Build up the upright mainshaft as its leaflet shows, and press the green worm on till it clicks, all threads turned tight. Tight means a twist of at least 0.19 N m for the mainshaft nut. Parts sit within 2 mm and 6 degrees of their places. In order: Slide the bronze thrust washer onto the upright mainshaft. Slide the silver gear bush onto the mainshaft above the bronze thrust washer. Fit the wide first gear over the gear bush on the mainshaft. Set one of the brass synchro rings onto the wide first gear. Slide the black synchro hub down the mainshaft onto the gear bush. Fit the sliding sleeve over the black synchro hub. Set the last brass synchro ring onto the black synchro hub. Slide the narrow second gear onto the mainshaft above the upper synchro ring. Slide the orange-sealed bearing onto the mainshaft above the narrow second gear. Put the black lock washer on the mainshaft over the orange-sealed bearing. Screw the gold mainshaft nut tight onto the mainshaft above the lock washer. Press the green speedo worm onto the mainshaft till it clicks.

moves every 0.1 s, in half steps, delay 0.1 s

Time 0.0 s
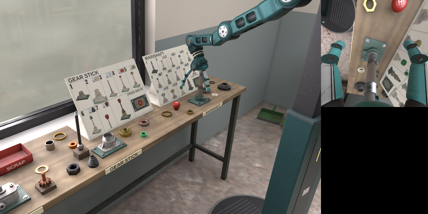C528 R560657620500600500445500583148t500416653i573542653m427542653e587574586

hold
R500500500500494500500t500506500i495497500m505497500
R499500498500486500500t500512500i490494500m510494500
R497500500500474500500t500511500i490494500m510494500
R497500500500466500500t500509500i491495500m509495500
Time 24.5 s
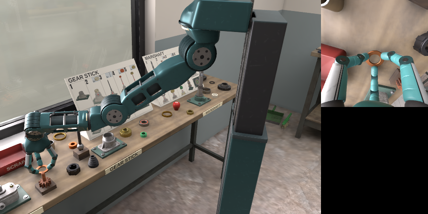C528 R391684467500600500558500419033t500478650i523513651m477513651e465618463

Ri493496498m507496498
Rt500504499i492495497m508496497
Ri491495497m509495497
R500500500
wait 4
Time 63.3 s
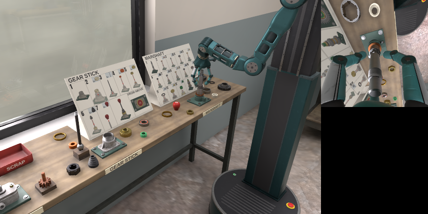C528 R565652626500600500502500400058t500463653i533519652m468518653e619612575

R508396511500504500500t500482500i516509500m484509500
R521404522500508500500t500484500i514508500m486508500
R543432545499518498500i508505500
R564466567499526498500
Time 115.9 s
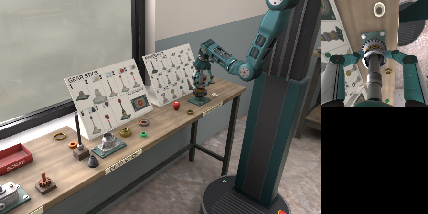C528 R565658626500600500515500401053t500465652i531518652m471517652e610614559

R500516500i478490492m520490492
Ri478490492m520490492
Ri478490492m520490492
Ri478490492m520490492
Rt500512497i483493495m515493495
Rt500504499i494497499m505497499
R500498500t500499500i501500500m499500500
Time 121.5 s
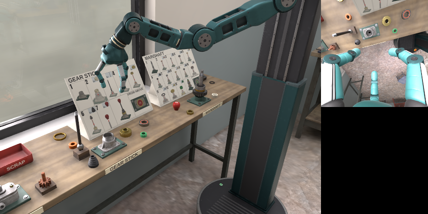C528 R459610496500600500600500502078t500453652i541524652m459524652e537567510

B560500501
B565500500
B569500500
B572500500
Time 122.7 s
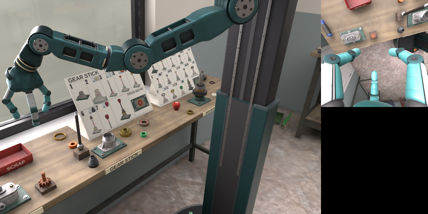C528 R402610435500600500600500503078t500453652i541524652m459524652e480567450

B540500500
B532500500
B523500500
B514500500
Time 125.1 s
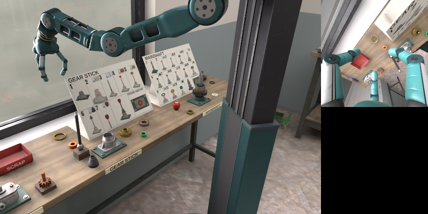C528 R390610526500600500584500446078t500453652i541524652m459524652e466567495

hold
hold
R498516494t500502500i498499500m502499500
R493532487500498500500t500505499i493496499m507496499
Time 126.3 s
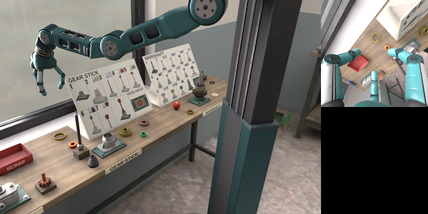C528 R388623521500600500586500449075t500454652i540523652m460523652e466569492

R500502500
R500506500
R500514500e500516500
R500526500e500530500
R500538500e500542500
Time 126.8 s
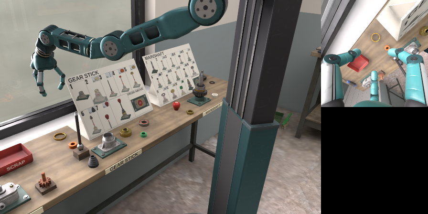C528 R388626521500600500586500449076t500454652i540523652m460523652e466572492

R500544500e500544500
R500554500e500546500
R500554500e500546500
R500552500e500546500
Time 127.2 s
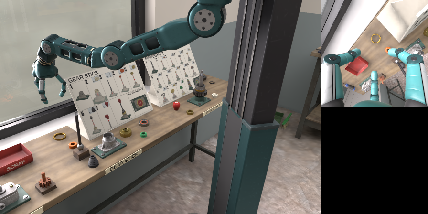C528 R388636521500600500586500449076t500454652i540523652m460523652e466581492

R500546500e500546500
R500544500e500546500
R500544500e500546500
R500544500e500546500
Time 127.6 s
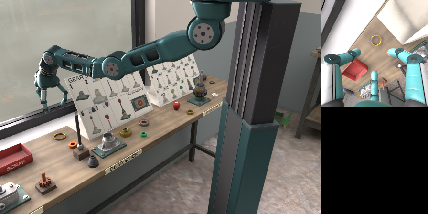C528 R388646521500600500586500449076t500454652i540523652m460523652e466591492

R500544500e500546500
R500546500e500546500
R500544500e500546500
R500546500e500546500
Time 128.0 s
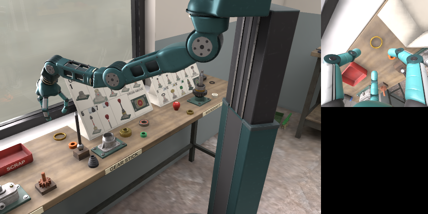C528 R388656521500600500586500449076t500454652i540523652m460523652e466601492

R500548500e500548500
R500548500e500548500
R500546500e500548500
R500546500e500548500
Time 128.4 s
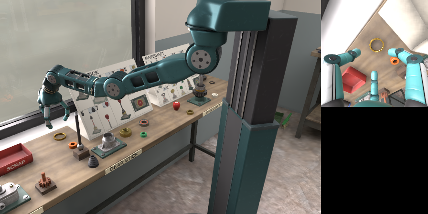C528 R388665521500600500586500449076t500454652i540523652m460523652e466610492

R500544500e500548500
R500540500e500548500
R500530500e500542500
R500518500e500526500
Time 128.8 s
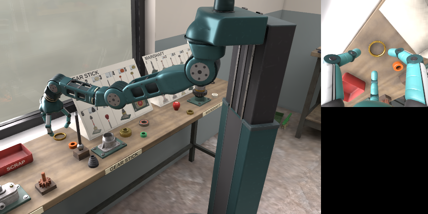C528 R388674521500600500586500449076t500454652i540523652m460523652e466620492

R500508500
hold
hold
hold
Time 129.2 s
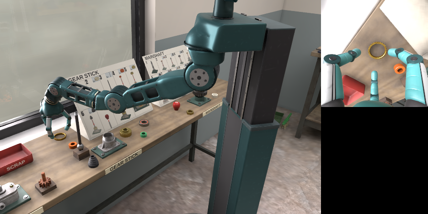C528 R388676521500600500586500449076t500454652i540523652m460523652e466621492

hold
R500500500
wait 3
R510514510t500505500i496498500m504498500
R517528517
R516536515i496498500m504498500
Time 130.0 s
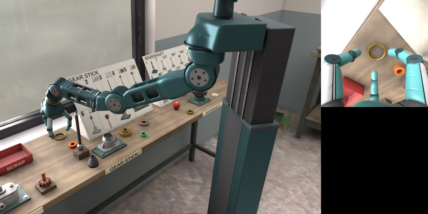C528 R390679523501600500586500449070t500457652i538522652m462522652e467624493

R505528506t500504500i496498500m504498500
R501518502t500504500i496498500m504498500
Rt500504500i496498500m504498500
R500500500t500504500i496498500m504498500
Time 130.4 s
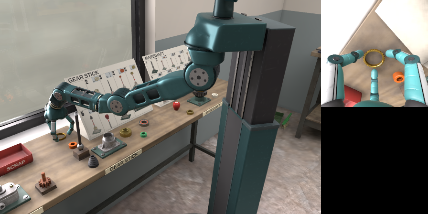C528 R390683524500600500586500449060t500462652i534519652m467519652e468624493

Rt500504500i496498500m504498500
Rt500504500i496498500m504498500
Rt500504500i496498500m504498500
Rt500504500i496498500m504498500
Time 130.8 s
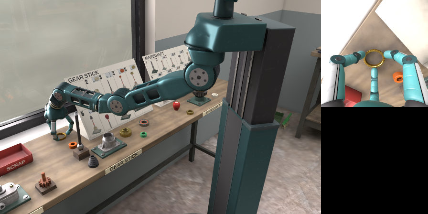C528 R390683524500600500586500449051t500466652i529517652m471517652e468624493

Rt500499500i496498500m499500500
Rt500499500i499500500m501500500
Rt500503499i496498499m505497499
Rt500507499i494496498m508495498
Rt500506499
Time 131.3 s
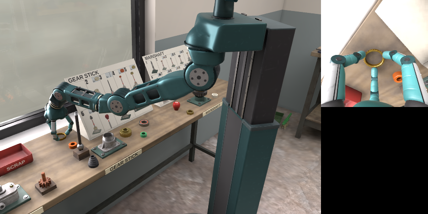C528 R391682524500600500586500449047t500467652i527516652m472516652e468624493

Rt500505499i494496498m507496498
Rt500504499i493496498m507496498
R500504500t500504499i492495497m508495497
Rt500505499i491495497m509495497
Ri490494496m510494496
R500502500t500505498
R500500500500500500500
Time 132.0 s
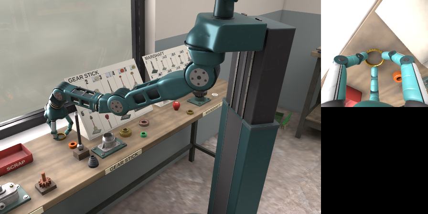C528 R390682523500600500586500449041t500473651i525515652m474515652e468625493

R500494500
R500484497
R503466483
R510450466
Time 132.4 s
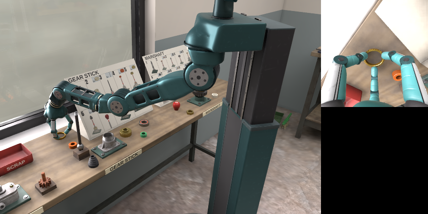C528 R391679522500600500586500449041t500472651i525514652m474515652e468626492

R516434444
R525424430
R539418427500502500500
R557420439499508498500
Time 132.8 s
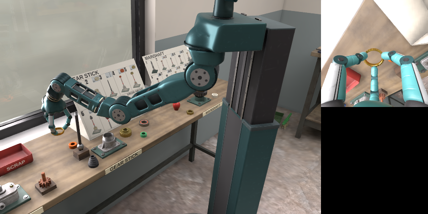C528 R396664509499600500586501448040t500472651i524514651m475514652e471632486

R578432468499516498500
R592446500500524497500
R600464532500528497500
R600478553498530497500
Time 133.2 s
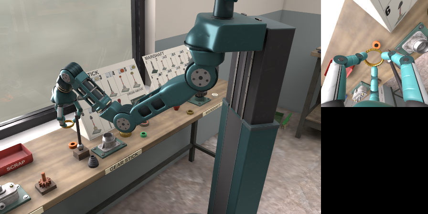C528 R414652507499600501577502436040t500471651i524514651m475514652e476639484

R598490567498532497500
R592498576500532497500
R589502581500532497500
R587502585500530497500
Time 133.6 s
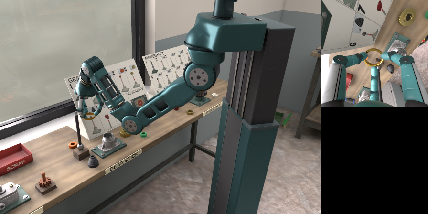C528 R433651522499600500561501421040t500471651i524514651m475514652e483644492

R584504585500530497500
R581506587500530497500
R579506588500530500500
R579502588500530500500
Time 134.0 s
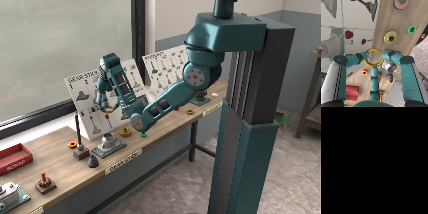C528 R451652540499600500542500409040t500471651i524514651m475514652e491647501

R577502590502530499500
R576500591502530499500
R576500591502530499500
R573498590500530500500
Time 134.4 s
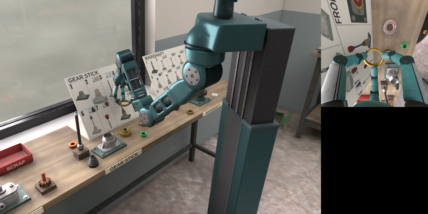C528 R467653558500600500522500402040t500471651i524514651m475514652e499646511

R573494590500530500500
R573490590502528499500
R571486592502528499500
R571482592502530499500
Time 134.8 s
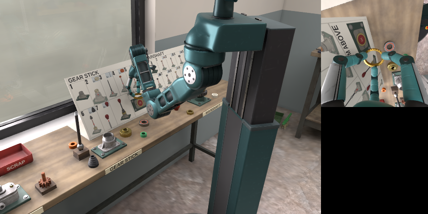C528 R482651577500600500501500400040t500472651i524514651m475514652e506642522

R572476589502530499500
R573472588502530499500
R576466584500528500500
R578460580503528500500
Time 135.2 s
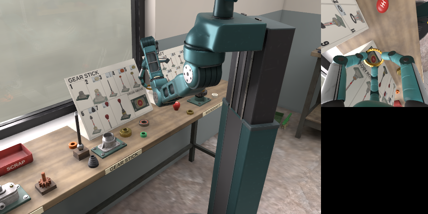C528 R498645596500600499479499402040t500471651i524514651m475514652e513632534

R580456573503526500500
R584454568502526499500
R589456561502524499500
R594460558502522499500
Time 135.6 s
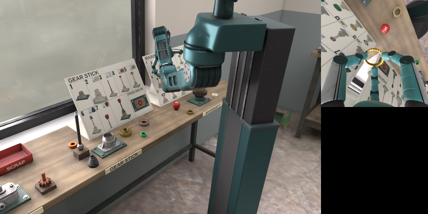C528 R516636610500600500461500408040t500471651i524514651m475514652e521620544

R599468552500520500500
R603472546500518500500
R608480543502518499500
R604486541503516500500
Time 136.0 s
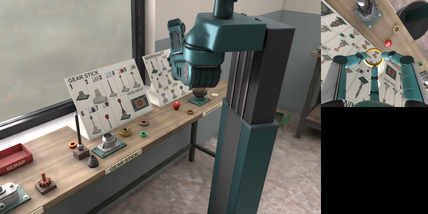C528 R538631620500600499449499414040t500471651i524514651m475514652e533609550

R586492534503514500500
R565494525502510499500
R534496513
hold
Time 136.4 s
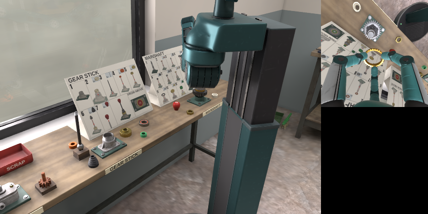C528 R552630625500600500442500418040t500471651i524514651m475514652e541602553

hold
hold
R500500500
hold
hold
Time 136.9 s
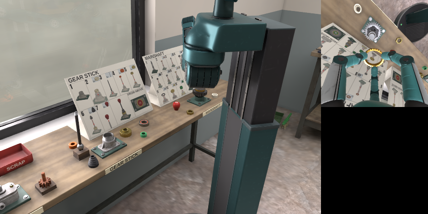C528 R552630625500600500443500418040t500471651i524514651m475514652e541602552

hold
R524500500
R549504499501500502500
R566510499
R564516500
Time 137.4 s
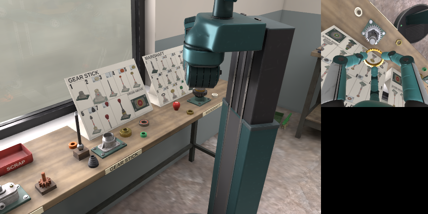C528 R558630625500600500443500418040t500471651i524514651m475514652e546603552

R542532499
R514548499
R500562500
R498568501
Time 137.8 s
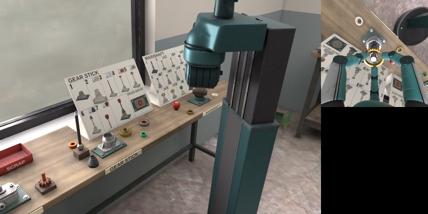C528 R565638625499600500443500418040t500471651i524514651m475514652e549608550

R500570500
R502566499
R502552499
R499536498
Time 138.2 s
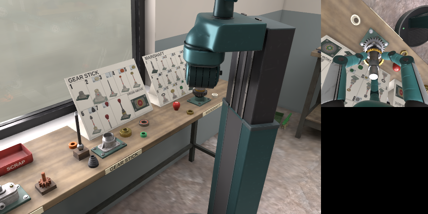C528 R565652625500600500443500418040t500472651i524514651m475514652e548615548

R499518498
hold
hold
hold
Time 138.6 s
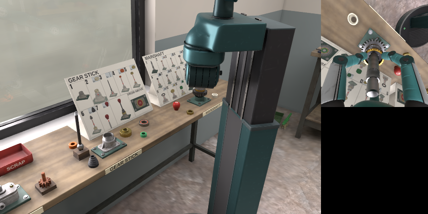C528 R565656625500600500443500418040t500472651i524514651m475514651e548616547

R500500500
Rt500503499i494497498m506496498
R500498500499500498500t500492501i505503501m495503501
R500496500t500479501i518510501m483510501
R500496500t500476501i522513501m478513501
R500494500t500483500
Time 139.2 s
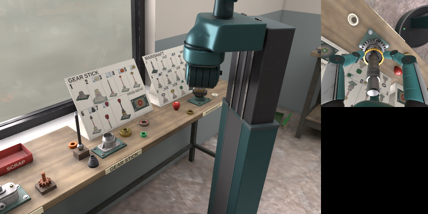C528 R565655625500600500443500418072t500454653i537522653m462522653e548616548

R500490500
R500478500
R500462500
R500438500
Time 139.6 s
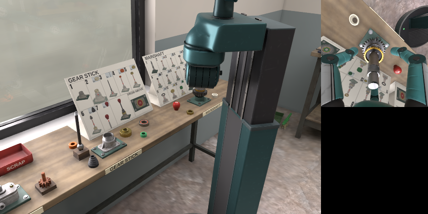C528 R565651625500600500443500418090t500447652i546526652m453527652e548614549

R500416497
R496408491500502500500
R486412478
R472430458498504501500
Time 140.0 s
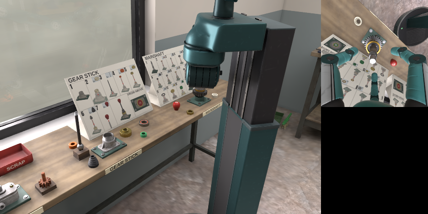C528 R564633623500600500442500419090t500447652i546527652m453527652e548607551

R457454437498506501500
R453476432498506501500
R460488442497506500500
R476494463497504500500
